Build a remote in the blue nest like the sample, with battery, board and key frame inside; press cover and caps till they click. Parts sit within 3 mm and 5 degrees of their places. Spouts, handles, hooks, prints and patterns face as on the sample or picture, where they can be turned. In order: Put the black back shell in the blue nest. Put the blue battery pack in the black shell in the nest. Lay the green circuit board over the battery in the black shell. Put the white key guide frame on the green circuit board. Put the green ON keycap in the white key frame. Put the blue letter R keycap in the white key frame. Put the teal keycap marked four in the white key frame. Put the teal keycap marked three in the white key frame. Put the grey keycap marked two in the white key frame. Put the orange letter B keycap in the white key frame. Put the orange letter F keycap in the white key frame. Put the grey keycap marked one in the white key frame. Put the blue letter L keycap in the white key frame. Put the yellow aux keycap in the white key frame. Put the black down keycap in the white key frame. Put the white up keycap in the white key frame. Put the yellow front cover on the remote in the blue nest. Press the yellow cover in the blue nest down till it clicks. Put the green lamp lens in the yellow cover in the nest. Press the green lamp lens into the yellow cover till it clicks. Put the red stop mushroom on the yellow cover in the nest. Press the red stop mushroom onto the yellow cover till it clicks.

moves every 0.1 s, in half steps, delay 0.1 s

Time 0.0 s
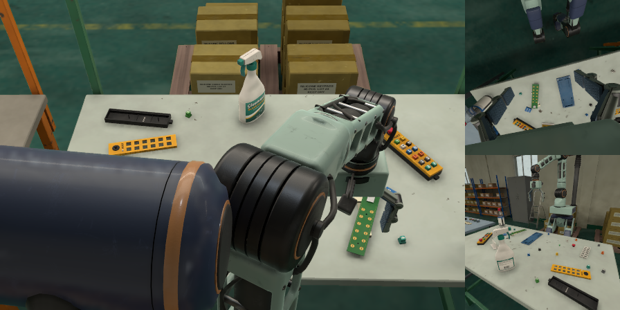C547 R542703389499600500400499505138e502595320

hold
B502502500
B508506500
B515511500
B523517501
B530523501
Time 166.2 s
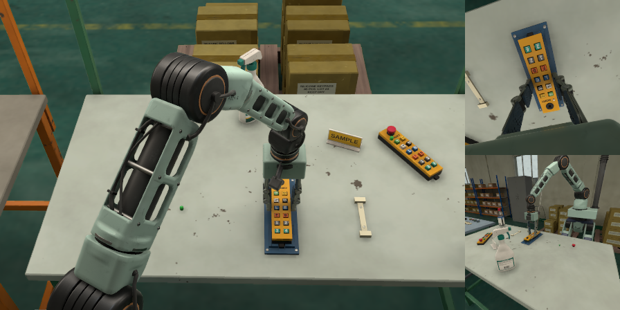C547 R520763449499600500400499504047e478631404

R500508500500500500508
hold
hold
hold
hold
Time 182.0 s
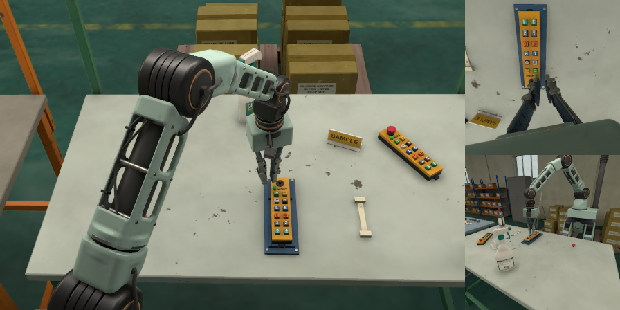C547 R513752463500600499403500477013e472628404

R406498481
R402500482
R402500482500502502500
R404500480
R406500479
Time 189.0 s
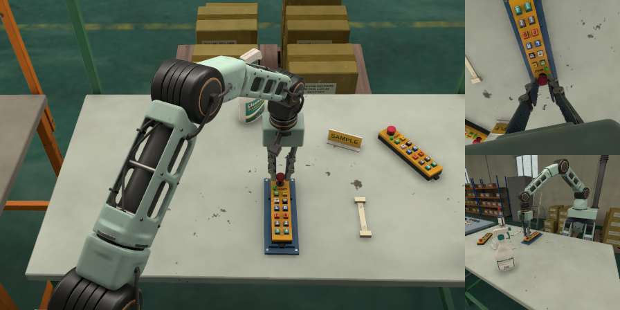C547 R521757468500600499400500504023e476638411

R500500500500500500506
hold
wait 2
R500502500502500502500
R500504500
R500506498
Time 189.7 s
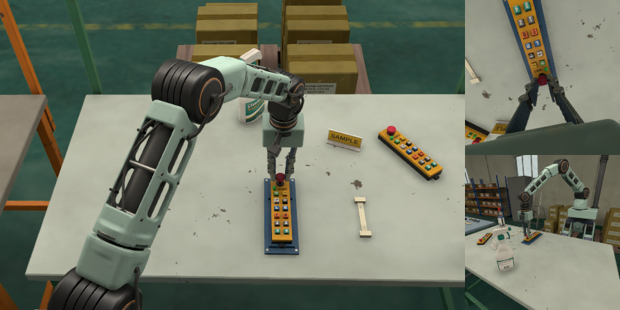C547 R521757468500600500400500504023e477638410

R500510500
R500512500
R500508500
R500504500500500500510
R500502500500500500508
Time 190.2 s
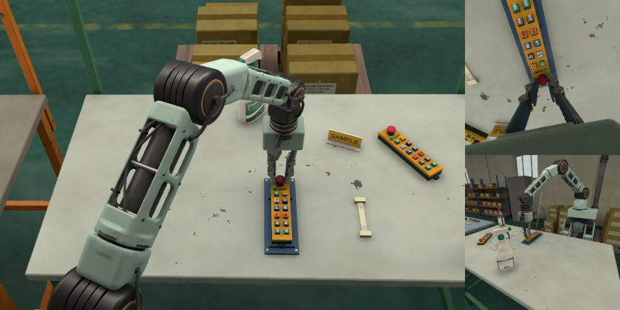C547 R521759468499600500400499504024e477639411

hold
hold
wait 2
R500486500
R500476498500500500477
R500480498
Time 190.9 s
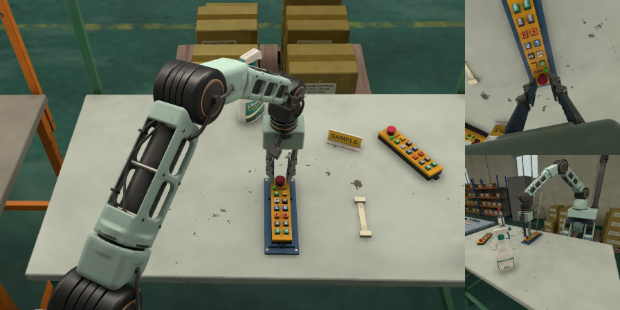C547 R521758468499600500400499504031e477639411

hold
hold
hold
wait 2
R500506500
R500510500
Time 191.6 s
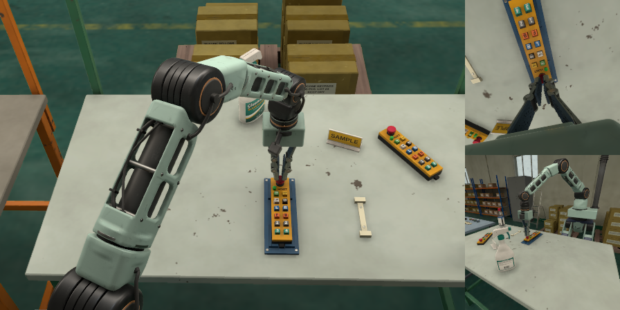C547 R521756468499600500400499504007e477637410

R500510500
R500508500
hold
hold
R500514500
R500522500
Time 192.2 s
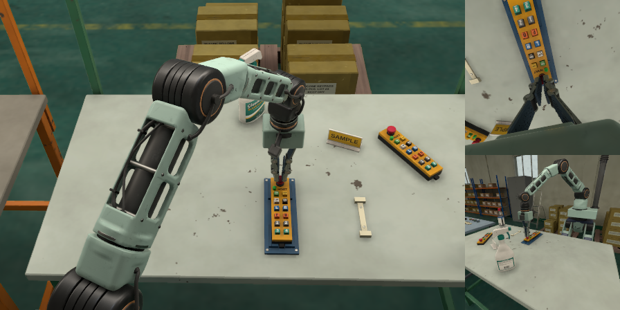C547 R521757468499600500400499504007e477638410

R500528500
R500536500
R498540500
R498544500
hold
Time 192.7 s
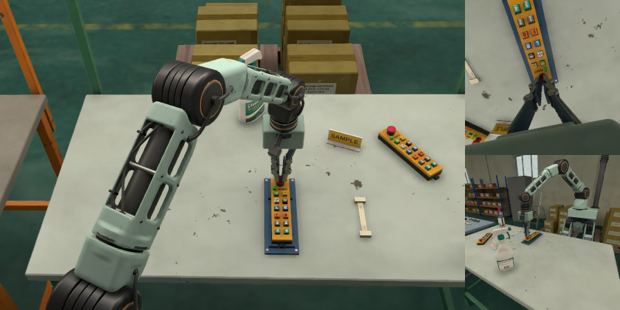C547 R521758468500600501400500504007e477639411

R498540500
R498526500498500500497
R498514500
R500508500
R500504500
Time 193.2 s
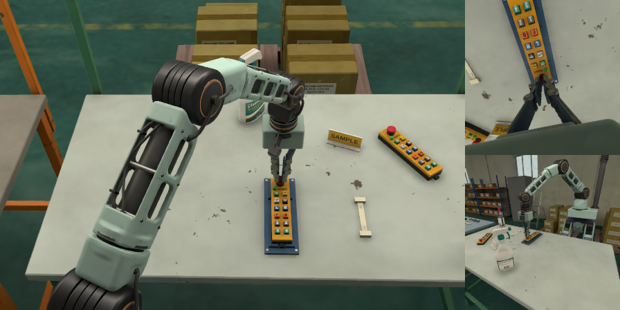C547 R521758468500600500400500504006e477638410

R500502500500500500505
hold
R498502500500500500506
hold
hold
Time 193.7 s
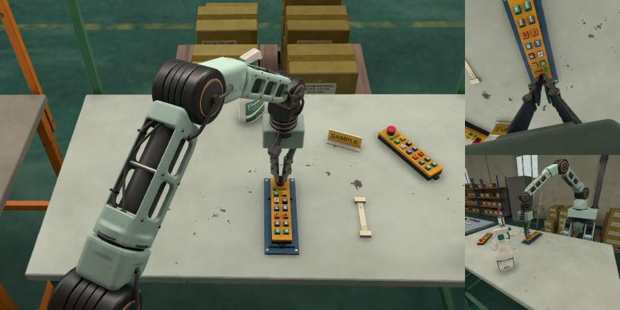C547 R521758468500600500400500504010e477638410

R500504500
hold
hold
R500484500
R500464500500500502540
R500450500500500500540
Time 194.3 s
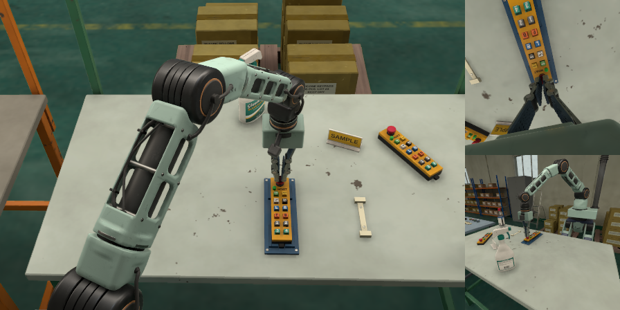C547 R521758468500600500400500504005e477638410

R500448500500500500540
R500448500500500500537
R502448500
R500448500
R500454500
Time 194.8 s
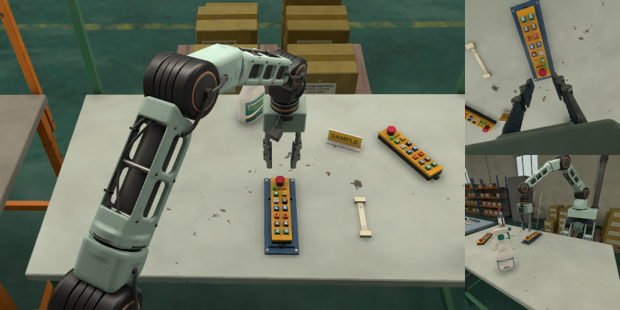C547 R521743468499600500400499504051e475631406

R500470500
R500488500
hold
hold
hold
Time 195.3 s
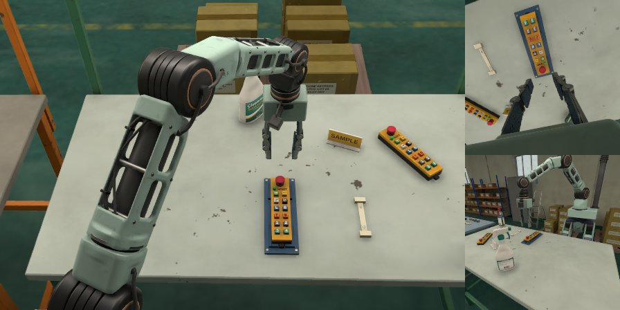C547 R521736468499600500400499504050e473628404

hold
hold
hold
hold
hold
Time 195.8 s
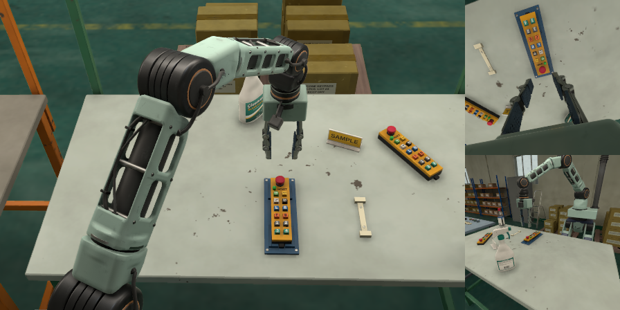C547 R521736468499600500400499504050e473628404

hold
hold
hold
hold
hold
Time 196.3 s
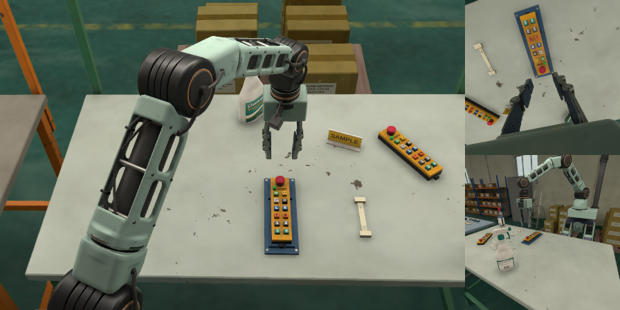C547 R521736468499600500400499504050e473628404

done
